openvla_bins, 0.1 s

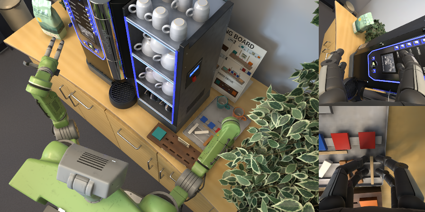R 322 209 1539, 2 45 89, 72 61 -32, 16, tips 18 -16 147, 18 16 146, -18 16 147, -18 -16 147. L -467 -222 1300, -8 -60 80, 45 -74 -51, 126, tips 18 74 147, 18 -74 147, -18 -74 147, -18 74 147. Base. Camera 1493, -2 -45 -89

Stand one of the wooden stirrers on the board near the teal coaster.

128 128 128 128 128 128 32 128 128 128 128 128 128 128 128 128 128 128 128 128 128 128 128 128 128 255 128 128 128 128 128 128 128 128 128 128 128 128 128 128 128
